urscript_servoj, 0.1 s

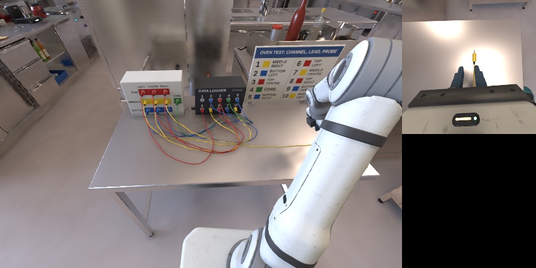R joints 27 25 103 -39 39 80, 544 -342 83, 10 -49 -87, -98 -19 -1, 24. Torso joints 438. Base. Head 3 46. Camera 4 154 591, 70 4 -72, 5 -100 0
servoj([0.4672, 0.4319, 1.8048, -0.6765, 0.6745, 1.4038])
rq_move(198)
set_torso([0.438])
set_base([0.000, 0.000, 0.0000])
set_head([0.0535, 0.7982])

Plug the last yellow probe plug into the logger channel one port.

servoj([0.5099, 0.4867, 1.7491, -0.6974, 0.7102, 1.4800])
set_base([0.000, 0.000, 0.0001])
